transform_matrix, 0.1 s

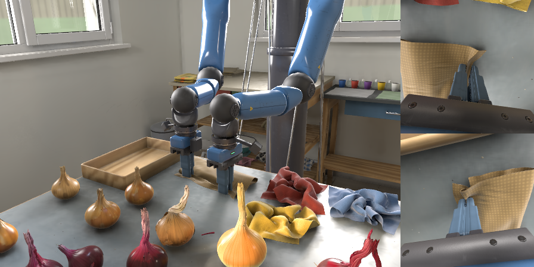R 519 -36 14, 0 0 -100, -100 -5 0, 2. L 544 115 13, 1 0 -100, 100 -7 1, 9. Base. Camera 1262 589 452, -75 -58 -31, -60 80 -3
right matrix: 0.049 -0.999 0.004 0.519 -0.999 -0.049 0.003 -0.036 -0.003 -0.004 -1.000 0.014; gripper: 0.002
left matrix: 0.066 0.998 0.005 0.544 0.998 -0.066 0.000 0.115 0.000 0.005 -1.000 0.013; gripper: 0.009
base: 0.000 0.000 0.000

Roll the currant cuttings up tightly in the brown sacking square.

right matrix: 0.048 -0.999 0.003 0.519 -0.999 -0.048 0.004 -0.036 -0.003 -0.003 -1.000 0.011; gripper: 0.003
left matrix: 0.066 0.998 -0.004 0.544 0.998 -0.066 -0.001 0.115 -0.001 -0.004 -1.000 0.011; gripper: 0.006
